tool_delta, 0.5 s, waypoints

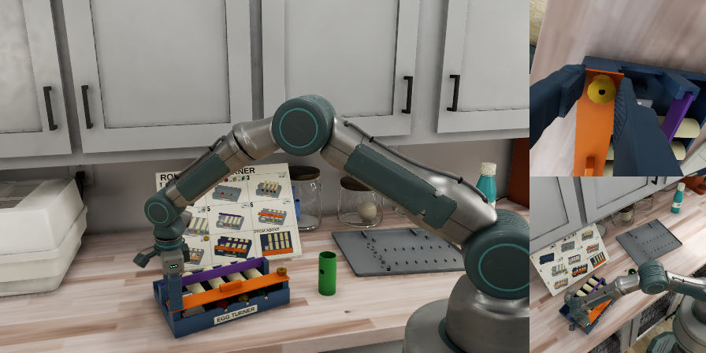R -239 553 925, -4 99 12, -36 -12 93, 35. Base. Camera 648, -1 26 97, 100 2 0

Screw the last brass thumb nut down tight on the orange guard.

R514491499500517375500
